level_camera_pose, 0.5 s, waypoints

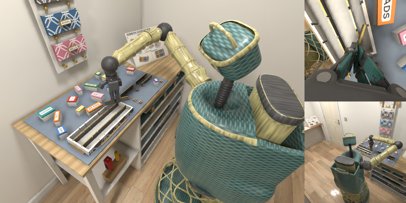R -206 660 776, 0 100 0, -39 0 92, 3. Base. Camera 768, 2 66 75, 100 -3 0
R448665444500600500461500592003 B500500500

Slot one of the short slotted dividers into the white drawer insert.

R429665407501600499515500599000
